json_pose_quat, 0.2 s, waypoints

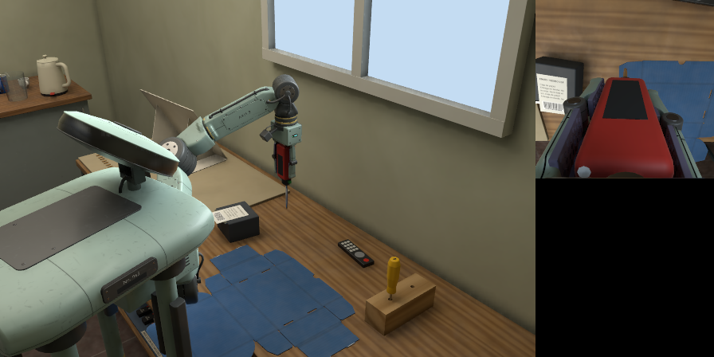R 694 1 289, 0 1 -100, -28 -96 -1, 42. Base. Camera -436 -858 980, 69 57 -45, 62 -78 -3
{"arm": {"position": [0.694, 0.001, 0.289], "rotation": [0.004, -0.990, 0.144, 0.000], "gripper": 0.042}, "base": [0.000, 0.000, 0.000]}

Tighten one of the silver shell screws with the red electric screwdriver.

{"arm": {"position": [0.694, 0.002, 0.290], "gripper": 0.031}, "base": [-0.002, 0.035, 0.000]}
